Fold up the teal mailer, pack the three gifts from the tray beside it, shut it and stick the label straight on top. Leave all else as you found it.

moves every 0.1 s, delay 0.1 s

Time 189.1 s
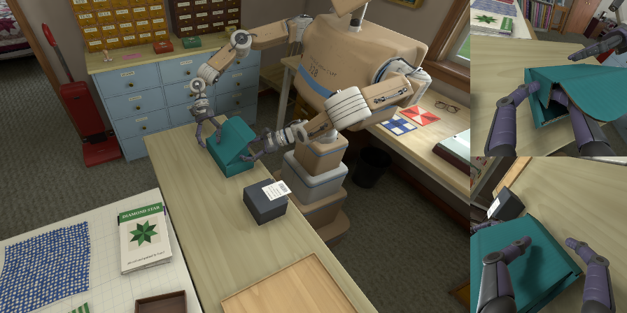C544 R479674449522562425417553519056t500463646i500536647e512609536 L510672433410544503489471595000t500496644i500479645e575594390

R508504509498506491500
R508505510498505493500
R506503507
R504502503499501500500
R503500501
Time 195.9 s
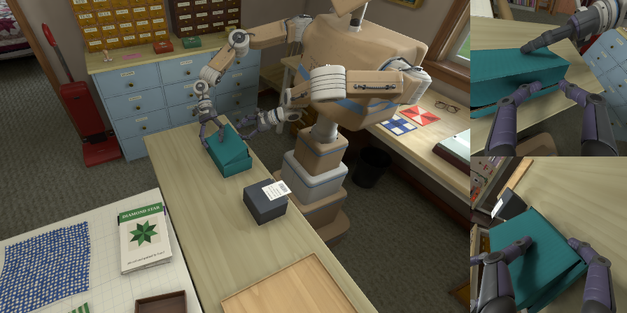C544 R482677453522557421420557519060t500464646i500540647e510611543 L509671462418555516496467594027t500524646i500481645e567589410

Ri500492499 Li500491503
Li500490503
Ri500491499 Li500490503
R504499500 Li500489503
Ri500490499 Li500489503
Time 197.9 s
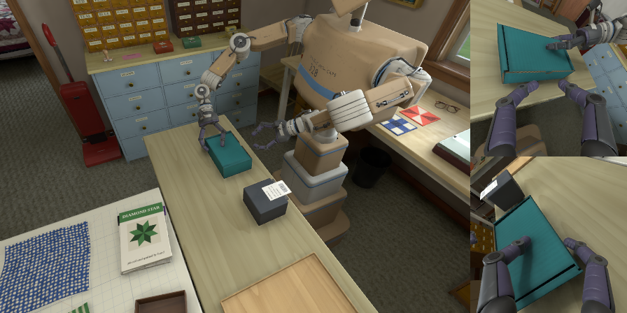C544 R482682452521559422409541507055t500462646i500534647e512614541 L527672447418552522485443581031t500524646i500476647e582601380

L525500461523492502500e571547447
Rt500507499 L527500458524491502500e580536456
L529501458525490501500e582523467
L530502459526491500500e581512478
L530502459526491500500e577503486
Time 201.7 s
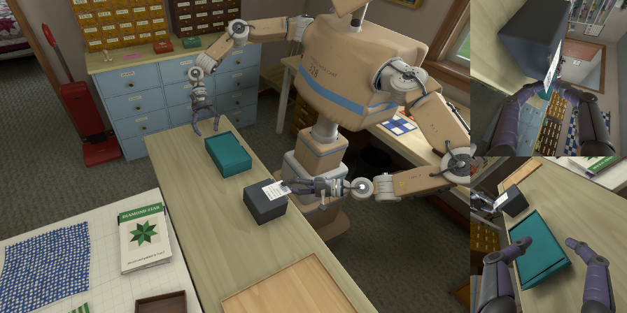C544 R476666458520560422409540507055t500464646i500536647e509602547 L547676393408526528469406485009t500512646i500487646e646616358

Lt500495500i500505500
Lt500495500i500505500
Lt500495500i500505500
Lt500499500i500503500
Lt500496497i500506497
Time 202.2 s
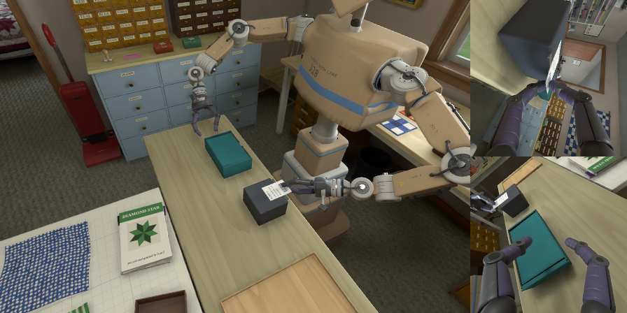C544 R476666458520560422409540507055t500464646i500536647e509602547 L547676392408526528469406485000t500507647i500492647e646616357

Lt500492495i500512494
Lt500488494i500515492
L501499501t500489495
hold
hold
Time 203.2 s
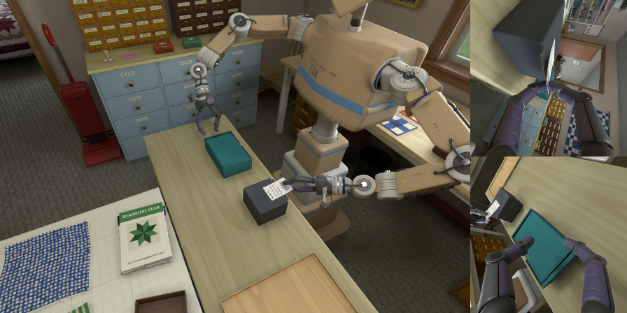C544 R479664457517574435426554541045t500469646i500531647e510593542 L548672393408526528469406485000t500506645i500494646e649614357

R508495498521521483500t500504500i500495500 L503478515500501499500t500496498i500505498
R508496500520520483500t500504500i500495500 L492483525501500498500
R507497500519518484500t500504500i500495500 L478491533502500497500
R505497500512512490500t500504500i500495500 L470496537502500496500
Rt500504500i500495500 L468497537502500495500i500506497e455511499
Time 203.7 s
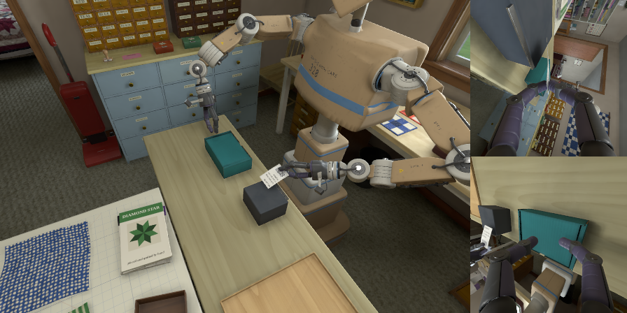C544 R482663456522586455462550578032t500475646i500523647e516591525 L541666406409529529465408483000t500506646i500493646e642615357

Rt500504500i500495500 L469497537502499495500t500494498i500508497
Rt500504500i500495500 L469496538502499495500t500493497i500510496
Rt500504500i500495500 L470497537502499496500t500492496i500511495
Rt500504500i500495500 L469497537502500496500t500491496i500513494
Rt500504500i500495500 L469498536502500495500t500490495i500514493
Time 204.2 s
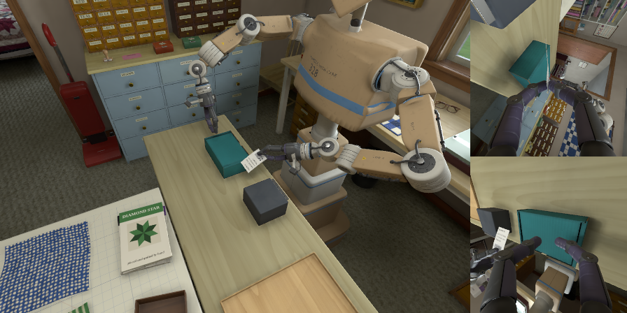C544 R482663456522587455462550578019t500481646i500517647e516591525 L524665426411536530458412479000t500506645i500493646e618621361

Rt500504500i500495500 L470498536501499495500e450498518
Rt500504500i500495500 L470497536501499496500i500515493e451495521
Rt500504500i500495500 L469497537502500496500
Rt500504500i500495500 L470497536502500495500
Rt500504500i500495500 L472497534502499495500
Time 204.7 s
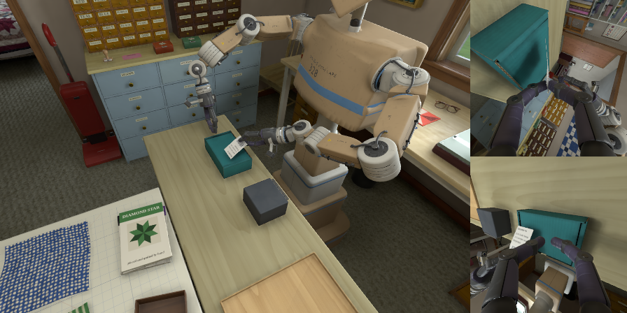C544 R482663456522587455462550578006t500487646i500510647e516591525 L507665445414542530450417476000t500505645i500493646e593620373

Rt500504500i500495500 L484498521
Rt500504501i500496500
Rt500504501i500497500 Lt500492496i500512494
Rt500505500 L502498500t500495498i500507497
Rt500507497i500488495 Lt500497499i500506498
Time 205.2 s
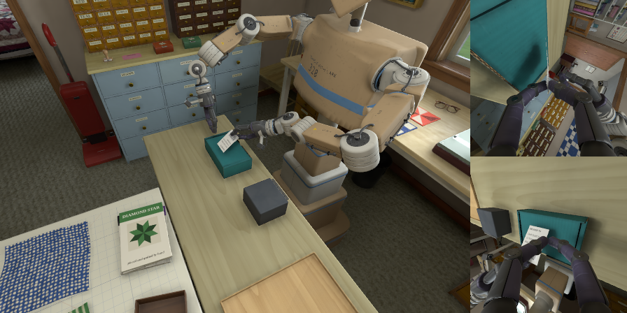C544 R482663456522587455462550578000t500492647i500506648e516591525 L503665450415544530449418475000t500506645i500493646e588619378

Rt500508496i500487494
R502499502t500503498i500494497
R502499502 Lt500496498
hold
R502499502
Rt500503498
hold
R506501496 L499503500
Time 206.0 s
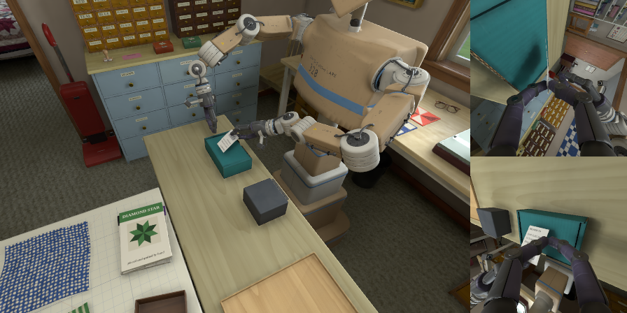C544 R482663456522587455462550578000t500492646i500505647e516591525 L503665450415544530449418475000t500506646i500493646e588619378

R513505486 L496509500
R519508478t500503499 L497512500
R520510475 L500512500
R518512480 L503511501
R516516489 L504510502
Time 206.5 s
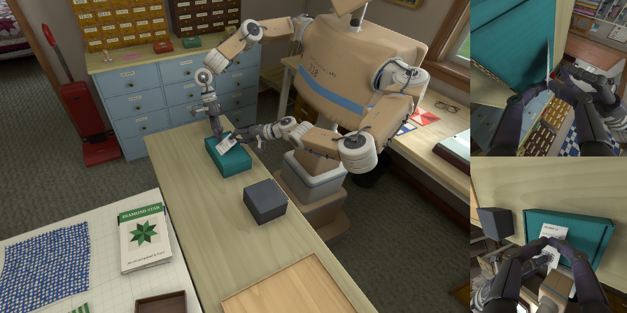C544 R489669446522587455462550578000t500492646i500505647e520595517 L502671450415544530449418475000t500506646i500493646e588623379

R511513497i500496498 L503507502
R506506501 L502504502
Rt500502499 L501500501
hold
Rt500502498
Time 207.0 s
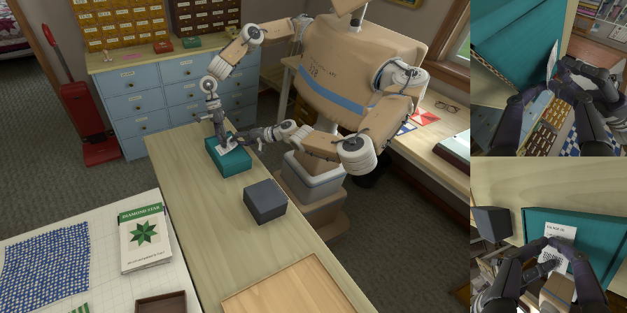C544 R492672444522587455462550578000t500492646i500505647e520597517 L502673450415544530449418474000t500506646i500493646e588625380

hold
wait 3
R502506503 Lt500498499i500503499
R502513504 Lt500501500i500501500
R502516503500501500500 L501497500t500502500i500498500
R502515503 L500495500t500504500i500495500
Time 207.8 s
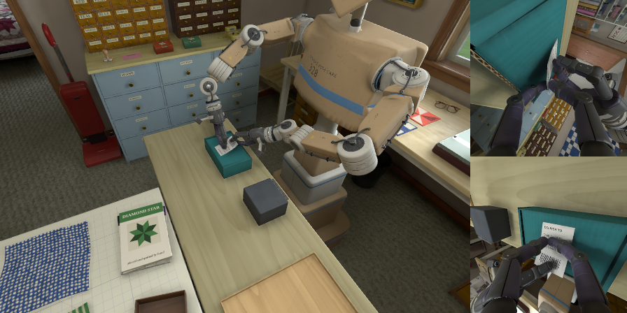C544 R492676445522587455462550578000t500492645i500505646e520600517 L502673450415544530449418475000t500507646i500493646e588625379

R503510503i500498499 L499495500t500510500i500490500
Rt500504499 L499495500i500490499
Rt500504498i500502501 L499494500i500491499
R504505501501500499500 L500494500i500494499
Ri500503502
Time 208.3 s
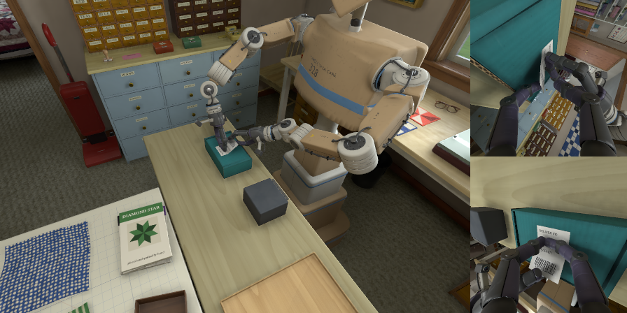C544 R492678445521587455462550578000t500488646i500500643e520601517 L501671449415544530449418475021t500517646i500480647e588623379

Ri500504502
Rt500504499 L503498502i500501499
Li500502500
Ri500504502 L503499502i500503500
Rt500504498i500505502 Li500504500
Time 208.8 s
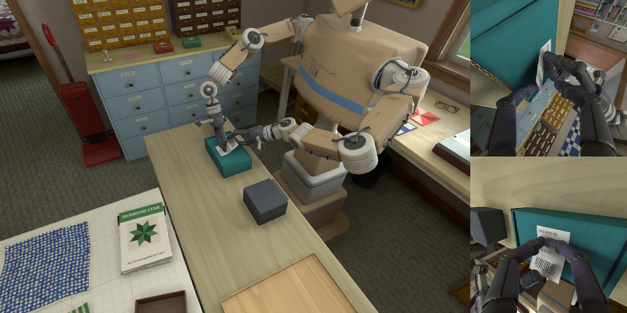C544 R492678445521587455463550578000t500488646i500500642e520601517 L502671450415544530449418475023t500517646i500478647e588623379

Rt500503498 L503499502i500504499
Li500504499
Ri500505503 L503498502
Rt500503499 Li500503499
R504504502 L504499502i500503499
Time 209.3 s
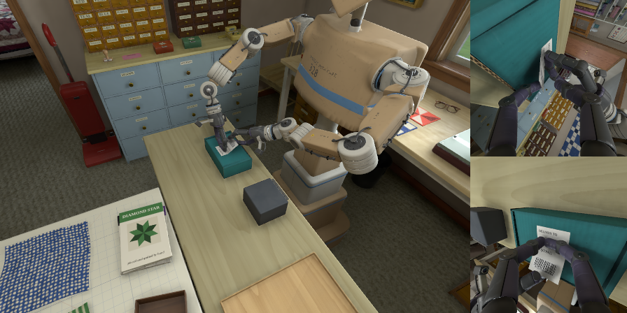C544 R492679445521587455463550578000t500487645i500500642e520601517 L502671450415544530449418475020t500517646i500481647e588623379

Ri500506503
Rt500503499
hold
Rt500502499 Li500500501
Li500499501
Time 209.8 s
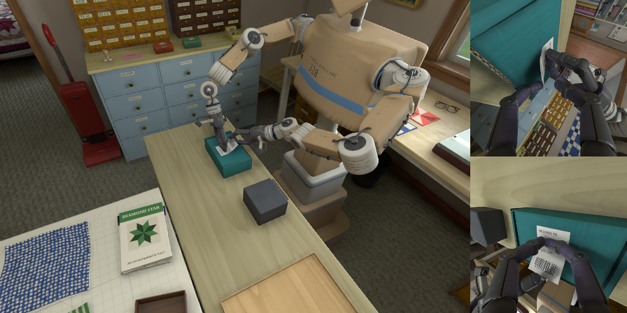C544 R492679445521587455463550578000t500487645i500500642e520601517 L503671450415544530449418475017t500517646i500484646e588624379

hold
Ri500507503
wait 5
Rt500502499
hold
hold
L509499505504500493500
L518501510508500485500e495484498
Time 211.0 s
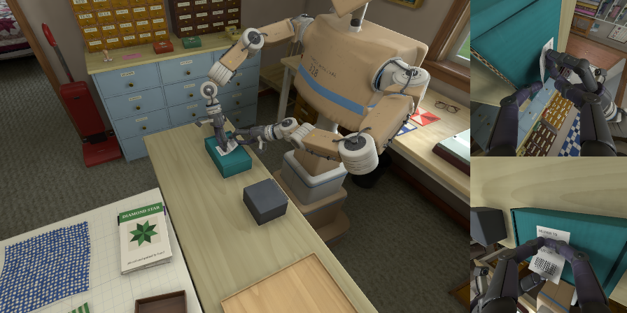C544 R492679445521587455462550578000t500487645i500500642e520601517 L503671450416545530448419474018t500517646i500483647e588623379

L526507512506500487500e498491498
L529514513502500494500
L525520511
R504504502 L518522508
R510504505 L509522504
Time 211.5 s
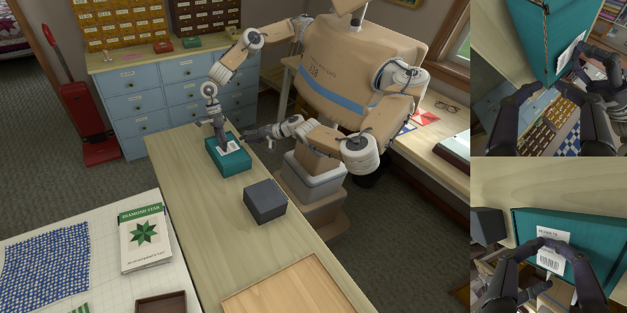C544 R492679445521587455462550578000t500487645i500500642e520601517 L516678456423554534437429469018t500518646i500483647e590626379

R517504509 L502521501
R522504512 L499514500
R524503513 L500505500
R523503512i500508503 L501500501
R522501512
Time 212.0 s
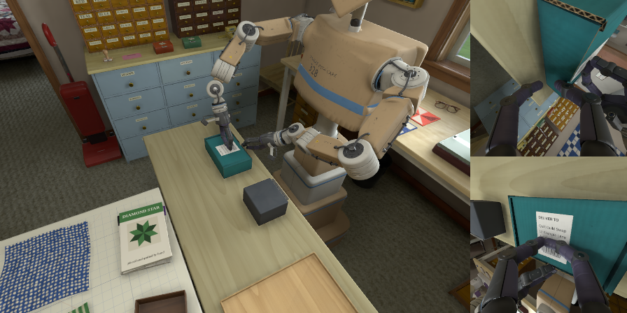C544 R499679449521587455462550578000t500487645i500500642e515596527 L517686456423554534437429469018t500518646i500483647e591630380

R515486510i500507503
R506469508
R501469505t500509496i500491496
R501485503t500519491i500476485
Rt500495502i500505503
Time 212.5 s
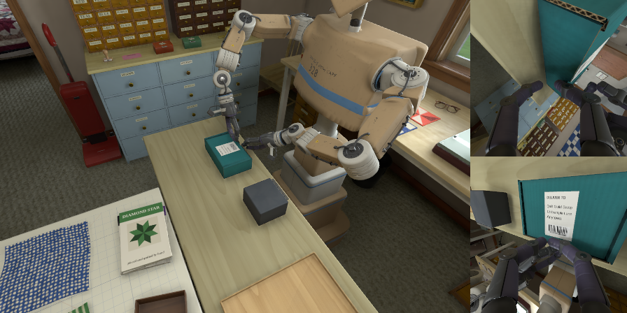C544 R504670452521587455463550578000t500491643i500504644e514589533 L517686456423554534437429469018t500518646i500483647e591630380

hold
hold
Rt500497501i500502501
Ri500499500
R501498500t500498500i500498500
Rt500507496i500487493
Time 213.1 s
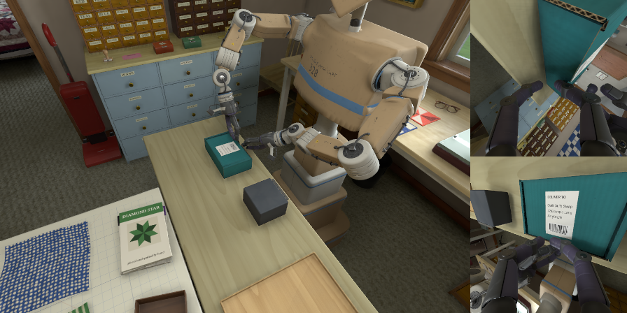C544 R504670452522587455463550578007t500485645i500509647e514589532 L516686456423554534437429469018t500518646i500483647e591630380

Rt500499500i500499500
Rt500501501i500499501
hold
Rt500501501
R500498504t500495500i500513500 L503496500t500507500i500493500
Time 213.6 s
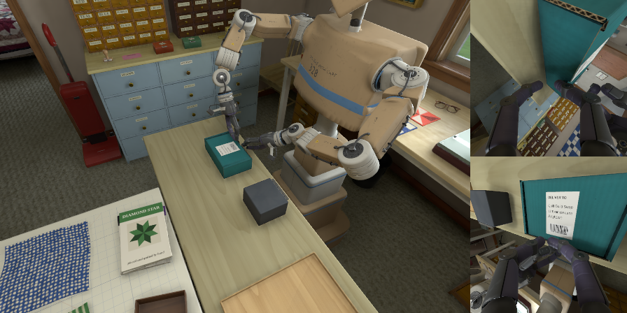C544 R503670452522587455463550578002t500487646i500505647e514589532 L516686456423554534437429469018t500518646i500483647e591630380

R494493512t500483500i500525500 L512485499t500519500i500481500
R489487521t500471500i500535500 L520474497t500525500i500475500
R487484525i500529500 L523470494
R486484525t500485500 L522470489
R486485525 L520472482
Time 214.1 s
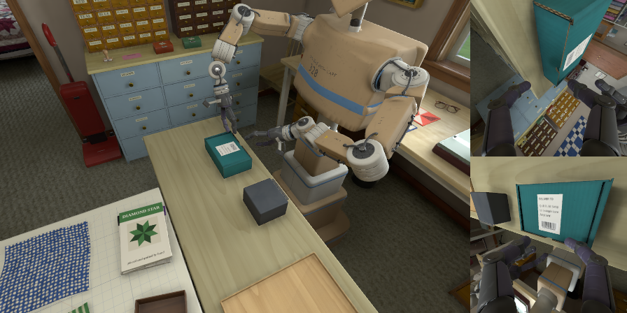C544 R498664462522587455463550578065t500458646i500540647e512584541 L525674453423554534437429469067t500543646i500459647e596624373

R487485524 L517474476
R487485525 L515475473e522470478
R487485525 L515476473
R486485524 L515477473
R488486522 L514479475
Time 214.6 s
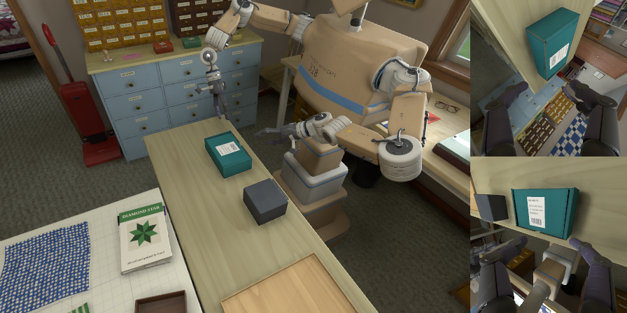C544 R490657474522587455463550578070t500457646i500543647e512579550 L533662439423554534437429469070t500543646i500457647e609611362

R493491514 L508487485
L503495496
hold
R501499501
hold
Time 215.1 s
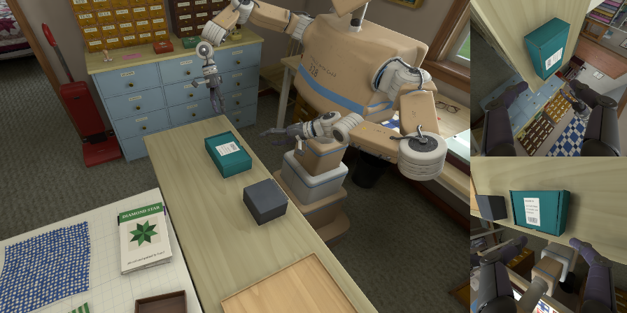C544 R488655478522587455463550578070t500457646i500543647e512578552 L535659435423554534437429469070t500543646i500457647e614607359

hold
hold
hold
hold
hold
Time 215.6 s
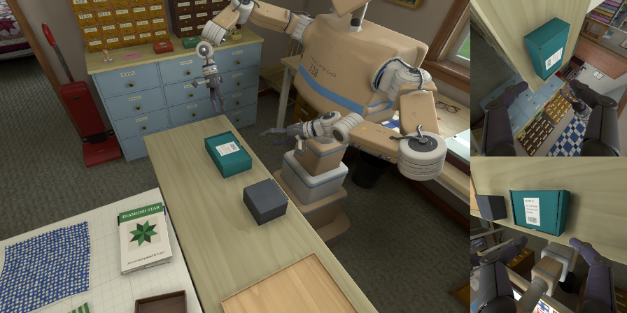C544 R488655478522587455463550578070t500457646i500543647e512578552 L535659435423554534437429469070t500543646i500457647e614607359

hold
hold
hold
hold
hold
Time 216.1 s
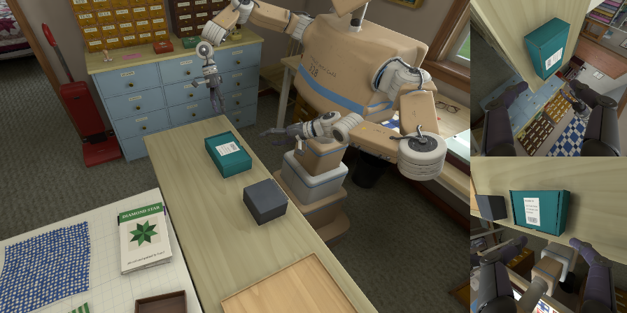C544 R488655478522587455463550578070t500457646i500543647e512578552 L535659435423554534437429469070t500543646i500457647e614607359

done
